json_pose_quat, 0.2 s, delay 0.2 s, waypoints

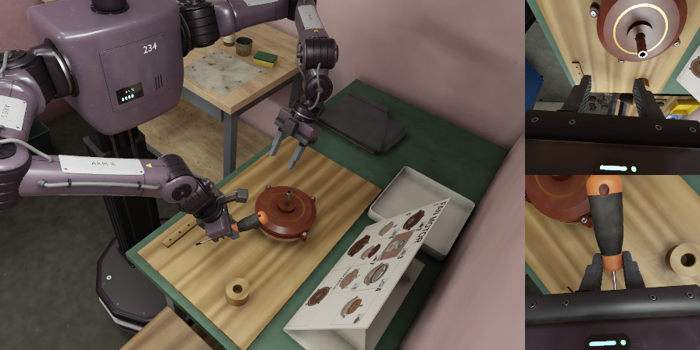R 455 19 131, 13 46 -88, 85 -51 -14, 25. L 420 221 231, 0 -44 -90, 100 0 0, 55. Base. Camera 865 -371 924, -45 53 -72, 70 71 8
{"right": {"position": [0.455, 0.019, 0.131], "rotation": [0.175, -0.853, -0.461, -0.172], "gripper": 0.025}, "left": {"position": [0.420, 0.221, 0.231], "rotation": [0.161, 0.690, 0.687, -0.160], "gripper": 0.055}, "base": [0.000, 0.000, 0.000]}

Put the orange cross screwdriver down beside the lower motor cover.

{"right": {"position": [0.477, 0.036, 0.114], "rotation": [0.112, -0.939, -0.306, -0.110], "gripper": 0.000}, "left": {"position": [0.420, 0.221, 0.230], "rotation": [0.159, 0.691, 0.687, -0.159]}}
